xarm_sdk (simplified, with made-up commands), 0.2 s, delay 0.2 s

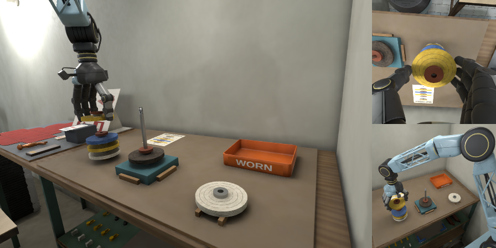R 634 334 183, 0 -1 -100, 1 100 -1, 104, tips 0 -65 177, 30 57 181, 0 63 180, -30 57 181. Base. Camera 230 -311 278, 81 54 -22, 54 -84 -7
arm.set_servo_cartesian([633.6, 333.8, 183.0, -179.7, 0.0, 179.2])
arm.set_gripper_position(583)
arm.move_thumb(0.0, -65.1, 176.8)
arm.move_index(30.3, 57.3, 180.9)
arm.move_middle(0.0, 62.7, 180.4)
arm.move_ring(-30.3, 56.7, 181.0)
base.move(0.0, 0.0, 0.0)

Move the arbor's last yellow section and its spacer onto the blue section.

arm.set_servo_cartesian([633.9, 333.1, 139.4, -180.0, 0.2, 179.3])
arm.set_gripper_position(500)
arm.move_thumb(0.0, -51.1, 177.0)
arm.move_index(30.3, 56.8, 180.9)
arm.move_middle(0.0, 45.8, 180.6)
arm.move_ring(-30.3, 55.8, 181.0)
base.move(-0.1, 0.0, 0.0)
